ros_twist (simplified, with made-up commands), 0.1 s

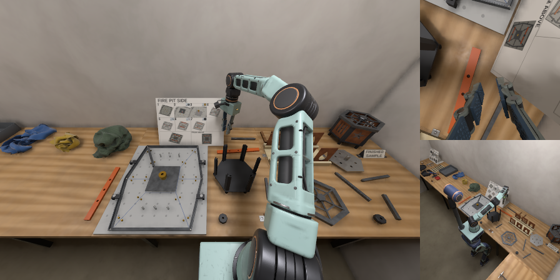R 651 39 989, -5 7 -100, 79 62 0, 26. Base. Camera 3 135 1512, 73 0 -69, 0 -100 0

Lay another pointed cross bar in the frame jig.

twist: {linear: {x: 0.040, y: -0.090, z: -0.040}, angular: {x: -0.01, y: -0.09, z: -0.44}}
gripper: {position: 0.026}
cmd_vel: {linear: {x: 0.000, y: 0.000}, angular: {z: 0.00}}
